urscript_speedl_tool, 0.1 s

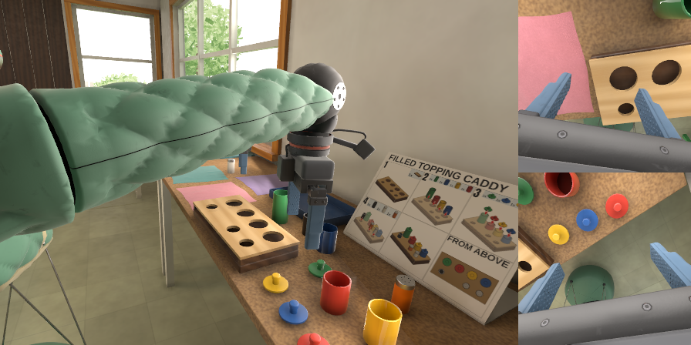R 81 219 448, 0 100 0, 13 0 -99, 110. L -46 287 1013, -1 100 0, 13 0 -99, 82. Base. Camera 1235, 1 29 96, 100 -5 0

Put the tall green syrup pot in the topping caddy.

speedl(in_tool([-0.001, 0.002, -0.004, 0.00, 0.00, 0.00]), a=5) # right
rq_move(0) # right
speedl(in_tool([0.151, 0.112, -0.001, 0.00, 0.00, 0.00]), a=5) # left
rq_move(65) # left
set_base([0.000, 0.000, 0.00])
